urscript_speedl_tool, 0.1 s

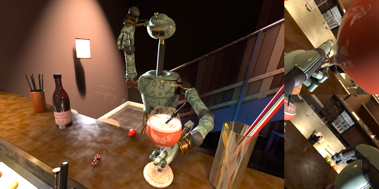R -77 -10 711, 0 100 0, -39 0 -92, 81, tips 13 -10 103, 18 89 104, 3 90 105. L 22 305 353, -98 -17 11, 18 -46 87, 0, tips 54 -81 66, 19 -37 51, 4 -38 45. Camera 388, 1 31 95, 100 -5 0

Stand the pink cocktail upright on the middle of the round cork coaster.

speedl(in_tool([0.000, 0.000, 0.000, 0.00, 0.00, 0.00]), a=5) # right
rq_move(0) # right
set_thumb([0.000, 0.000, 0.000]) # right
set_index([0.000, 0.000, 0.000]) # right
set_middle([0.000, 0.000, 0.000]) # right
speedl(in_tool([-0.003, -0.003, 0.001, 0.00, 0.00, 0.00]), a=5) # left
rq_move(255) # left
set_thumb([0.000, 0.000, 0.000]) # left
set_index([0.000, 0.000, 0.000]) # left
set_middle([0.000, 0.000, 0.000]) # left
